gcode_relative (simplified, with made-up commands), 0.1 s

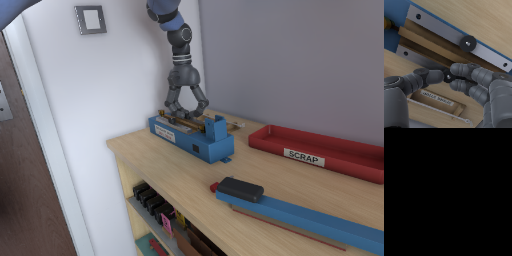R 749 96 76, 0 0 -100, -35 94 0, 9, tips 0 -18 158, 15 13 159, -15 14 160. Camera 263 -569 339, 56 75 -35, 77 -62 -10

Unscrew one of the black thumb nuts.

G91 G1 X0.2 Y0.3 Z-0.3 A0.0 B0.0 C0.0 S0.0
